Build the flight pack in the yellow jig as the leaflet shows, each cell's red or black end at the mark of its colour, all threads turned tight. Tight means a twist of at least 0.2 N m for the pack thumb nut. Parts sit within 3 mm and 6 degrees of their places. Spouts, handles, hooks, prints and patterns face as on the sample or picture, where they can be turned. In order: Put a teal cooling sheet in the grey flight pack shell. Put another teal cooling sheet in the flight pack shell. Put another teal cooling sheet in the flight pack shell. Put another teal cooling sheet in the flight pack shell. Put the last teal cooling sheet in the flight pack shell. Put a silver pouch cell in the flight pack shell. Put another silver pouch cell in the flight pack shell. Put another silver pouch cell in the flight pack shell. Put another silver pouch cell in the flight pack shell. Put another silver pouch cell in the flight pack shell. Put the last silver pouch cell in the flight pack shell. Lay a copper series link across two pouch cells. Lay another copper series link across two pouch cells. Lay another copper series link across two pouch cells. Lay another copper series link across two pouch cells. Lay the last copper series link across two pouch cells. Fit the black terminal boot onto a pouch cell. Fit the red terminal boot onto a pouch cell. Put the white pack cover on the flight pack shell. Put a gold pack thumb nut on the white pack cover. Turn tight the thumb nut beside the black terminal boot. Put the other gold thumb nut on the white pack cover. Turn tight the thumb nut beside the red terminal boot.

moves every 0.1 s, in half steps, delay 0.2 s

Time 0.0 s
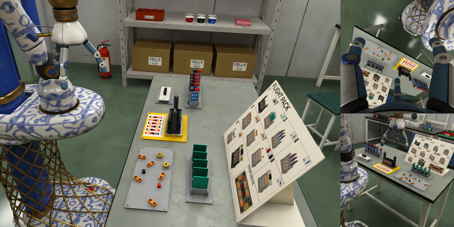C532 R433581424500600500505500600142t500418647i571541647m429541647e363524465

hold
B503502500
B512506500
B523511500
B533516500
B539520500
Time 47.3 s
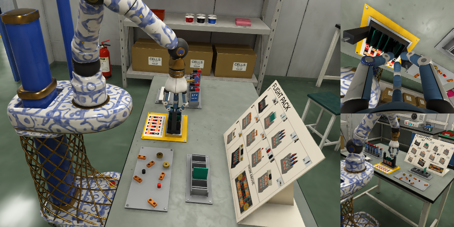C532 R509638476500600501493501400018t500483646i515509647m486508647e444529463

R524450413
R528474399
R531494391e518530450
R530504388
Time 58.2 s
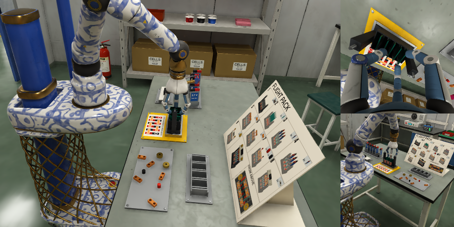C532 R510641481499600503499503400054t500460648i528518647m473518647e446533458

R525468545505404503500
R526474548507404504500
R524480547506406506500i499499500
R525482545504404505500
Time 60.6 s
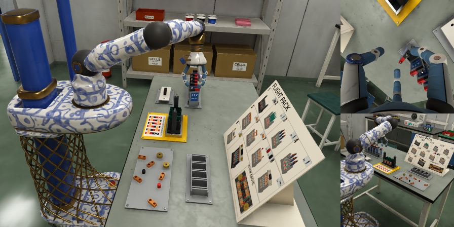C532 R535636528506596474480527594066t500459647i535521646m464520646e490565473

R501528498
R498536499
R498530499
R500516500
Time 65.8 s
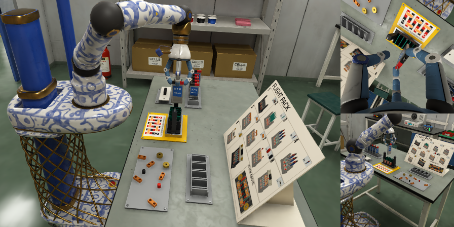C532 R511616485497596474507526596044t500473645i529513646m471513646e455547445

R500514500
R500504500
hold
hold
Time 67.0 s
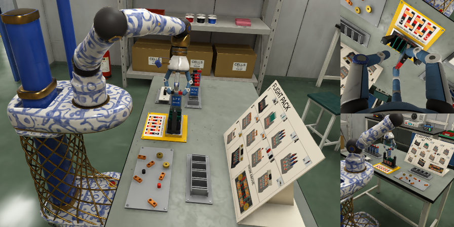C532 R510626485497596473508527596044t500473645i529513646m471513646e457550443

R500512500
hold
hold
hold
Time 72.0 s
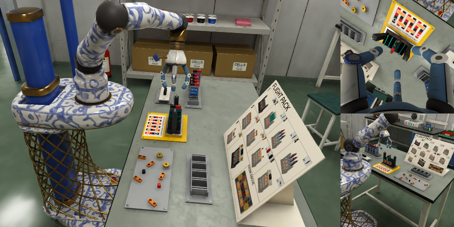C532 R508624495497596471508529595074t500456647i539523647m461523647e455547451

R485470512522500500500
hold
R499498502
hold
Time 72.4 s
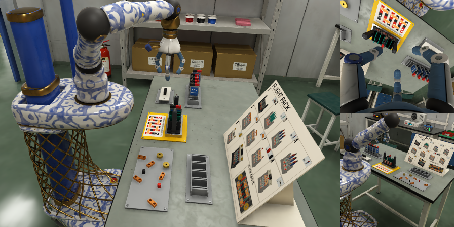C532 R501611500500600499509501600074t500456647i539523647m461523647e445551442

hold
R501496498
R502486497499502497500e488486507
R503470495497504493500e474472514
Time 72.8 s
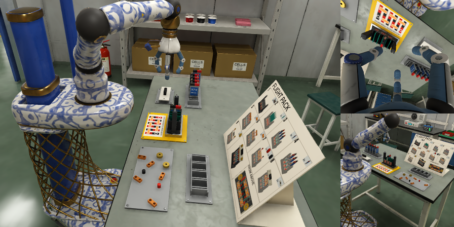C532 R501611500500600499509501600074t500456647i539523647m461523647e445551442

R504452493497506491500e464460522
R506438494496508488500e455450533
R506428499494510484500e446440546
R506420506492510483500e441434562
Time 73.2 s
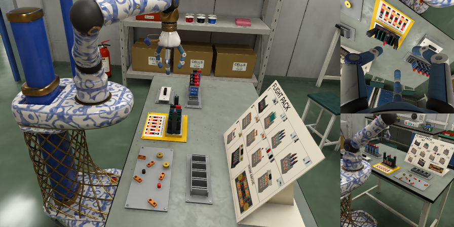C532 R502603499505600498512502599074t500456647i539523647m461523647e440546445

R505414518489508483500e440428580
R506416528488506485500e444430597
R510424543487504484500e453434612
R515440558484502487500e466444626
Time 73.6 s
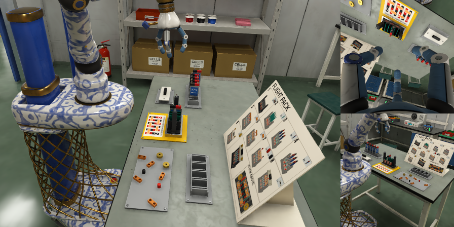C532 R504586501516598491519506598074t500456647i539523647m461523647e428533457

R524458573484500492500e483454639
R533482581483498496500e504466644
R544506586484496499500e523480644
R552534584485494505500
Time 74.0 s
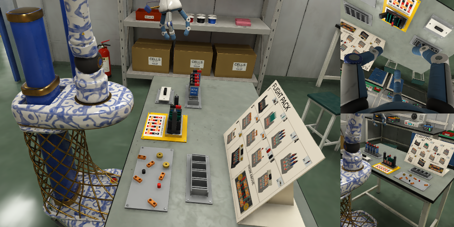C532 R508574513524595480521515597074t500456647i539523647m461523647e421521483

R558560579489494510500e561512626
R561582571491494513500e572522609
R560598558496494517500e584532591
R558608547500494519500e585540575
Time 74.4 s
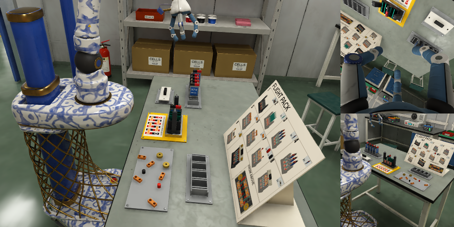C532 R518582530520593471517526595074t500456647i539523647m461523647e429519513

R551610536502496518500e583546556
R542608527503498517500e578546541
R534598517507500514500
R524582511507500512500
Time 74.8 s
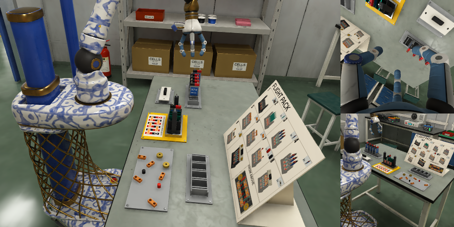C532 R528602539509595470510529595074t500456647i539523647m461523647e448528530

R516564505505500510500
R509544504505500508500
R506524502
hold
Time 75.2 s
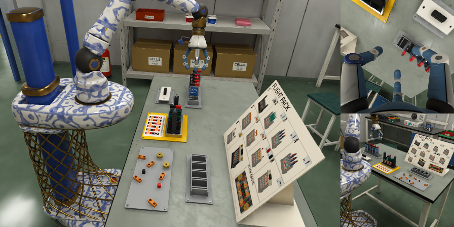C532 R534621543499596473507527596074t500456647i539523647m461523647e460536536

hold
hold
hold
R499512497t500504500i497498500m503498500
R499526494t500505499i495497499m505496499
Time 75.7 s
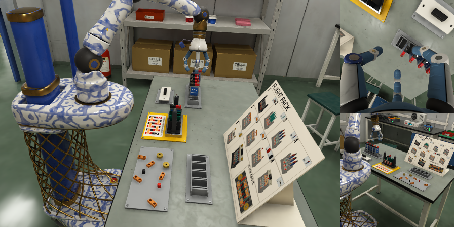C532 R535623543498597474507526596074t500456647i539523647m461523647e462538536

R499540494t500515497i482490496m517489496
R498548496t500501500i499499500m501499500
R499544497i502501501
R500530500
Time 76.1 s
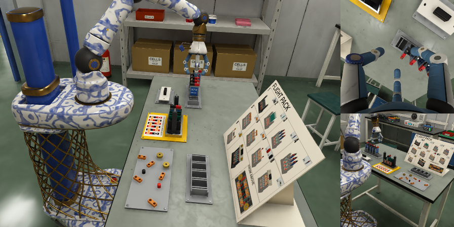C532 R534628542498597474507526596061t500462646i534520646m467519646e463538536

R498514499
R498504499
hold
hold
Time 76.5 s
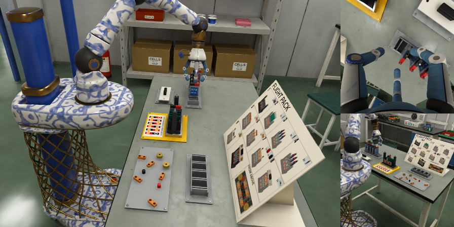C532 R534635542498597474507526596065t500460647i535520647m465520646e465540537

R503506499
R504514501
R504526501
R502534501
R498528499
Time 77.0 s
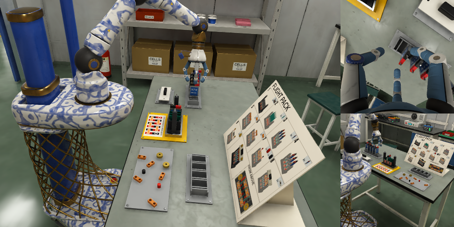C532 R535636542498597474507526596065t500460647i535520647m465520646e466541538

R498516499
R500506500
hold
hold
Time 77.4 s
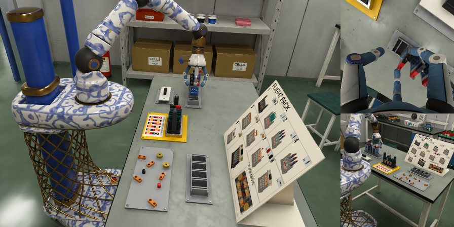C532 R535642542498597474507526596065t500460647i535520647m465520646e468543539

Rt500503500i497498500m502499500
Rt500505500i495497500m507496500
Rm508495500
Rt500505500i495497500m504498500
Rt500505500i495497500m504498500
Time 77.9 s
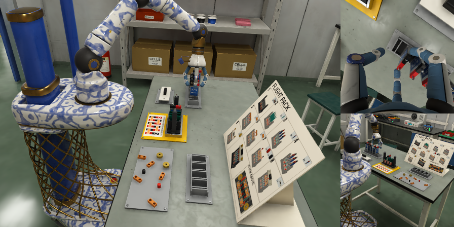C532 R535642542498597474507526596061t500462647i533519647m466519646e468543539

Rt500501499i497499499m502499499
Rt500503499i494497498m507497498
Rt500506498i490495496m511494496
Rt500507498i488494496m512494496
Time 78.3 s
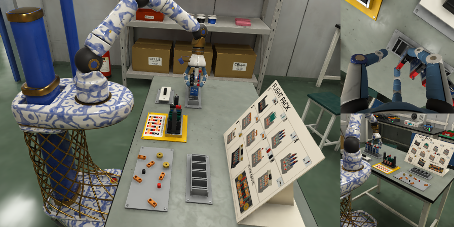C532 R535642542498597474507526596052t500467646i530517647m470516647e468543539

Rm511495497
hold
Ri489497497
hold
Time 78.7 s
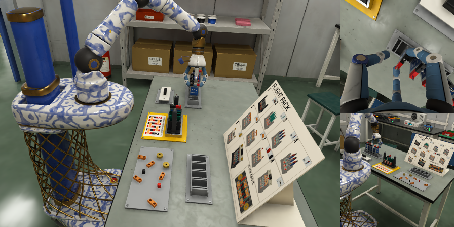C532 R535642542498597474507526596045t500473644i530514646m471513646e468543539

R499494502
R501486503
R501472503
R499460502
R500454500
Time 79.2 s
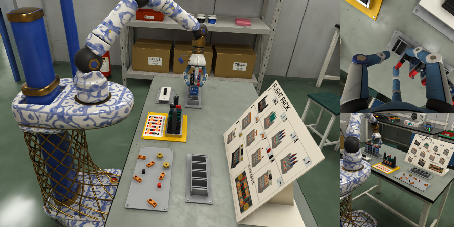C532 R535641542498597474507526596044t500474644i530514646m471513646e467543539

R500456500
R500472500
hold
hold
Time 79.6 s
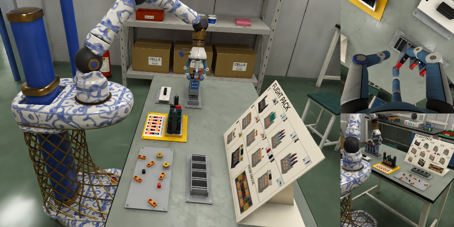C532 R535633542498597474507526596044t500474644i530513646m472512646e465540537

hold
hold
hold
hold
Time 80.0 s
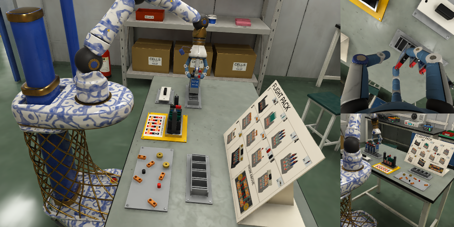C532 R535631542498597474507526596044t500474644i530513646m472512646e465539537

hold
R498490496
R495478490
R488464478
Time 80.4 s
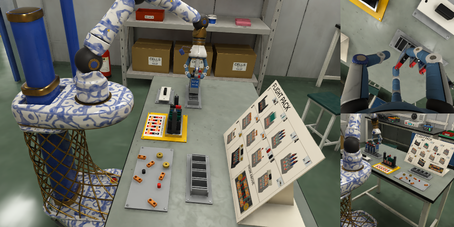C532 R535631542498597474507526596044t500474644i530513646m472512646e465540537

R484452466
R475442450
R470436437
R464436427
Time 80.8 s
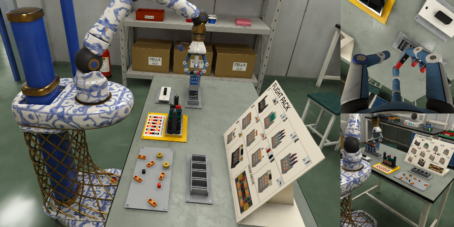C532 R533624538498597474507526596044t500474644i530513646m472512646e461535533

R462440420
R457446417499498502500
R456448414
R456456414
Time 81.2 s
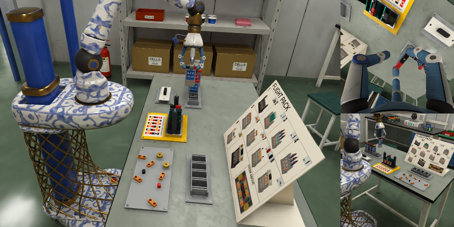C532 R526612524499597475507526596044t500474644i530513646m472512646e451527523

R457468412
R460488419
R466510432
R477538451
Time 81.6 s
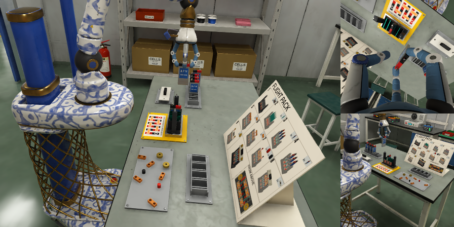C532 R516603505498597474506526596044t500474644i530513646m472512646e440521513

R485560469
R491568485
R496564495
R500550500
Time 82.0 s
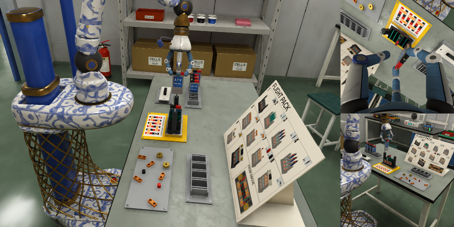C532 R511610494498597474506526596044t500474644i530513646m472512646e437520509

R500532500
R500514500
R500502500
hold
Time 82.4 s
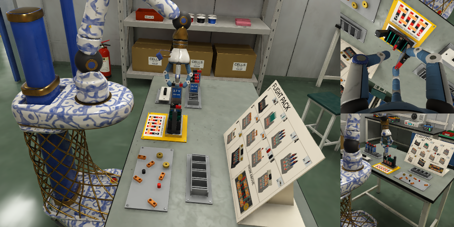C532 R511621493498597474506526596044t500474644i530513646m472512646e441521511

hold
hold
hold
hold
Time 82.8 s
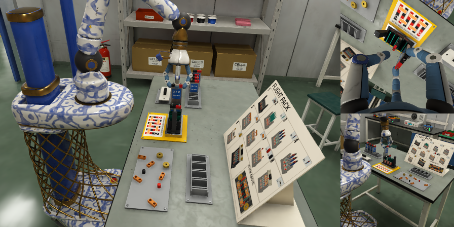C532 R510621493498597474506526596044t500474644i530513646m472512646e441521511

hold
hold
R500506500
R500512500
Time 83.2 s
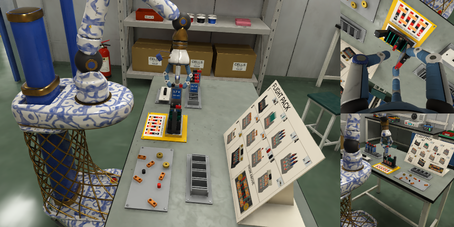C532 R511621493498597474506526596044t500474644i530513646m472512646e441521511

R500516500
R500516500
R500516500498498499500
R500516500e505502510
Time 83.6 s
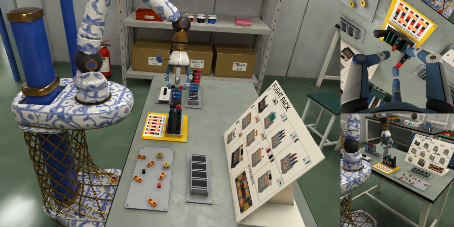C532 R511623493498597474506526596044t500474644i530513646m472512646e442522512

R499518502e507504512
R501518503501500498500e509504508
R500512500
hold
